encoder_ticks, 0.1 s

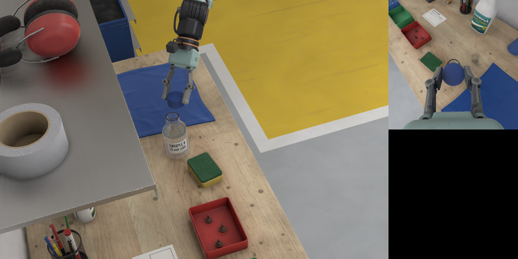R joints -69 4 110 -14 -70 -162, 237 460 178, 47 56 -68, 77 -64 0, 45. Torso joints 454. Base. Camera 504 1769 1321, -17 -70 -69, -95 31 -9
1266,2095,3303,1885,1257,207,45,454,0,0,2048

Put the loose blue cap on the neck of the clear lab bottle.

1269,2090,3259,1860,1362,228,36,454,0,0,2048
